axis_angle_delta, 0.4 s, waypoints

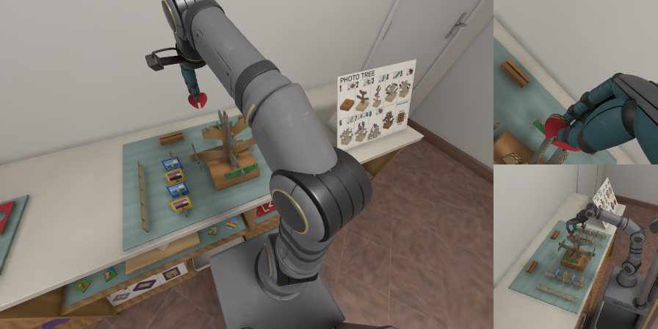R 467 79 326, 0 -1 -100, 100 0 0, 2, tips 13 31 104, 18 46 106, 4 46 106. Base. Head -23 51. Camera 10 129 576, 58 -25 -78, -39 -92 0

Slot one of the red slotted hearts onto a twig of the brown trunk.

position: -6.1 5.0 -12.2; rotation: 0.44 0.81 0.38 0.2; gripper: 0.0; thumb: 0.1 0.5 -0.2; index: 0.0 -0.3 -0.1; middle: 0.0 -0.3 -0.1
base: 0.0 0.0 0.0
head: 0.1 -0.1
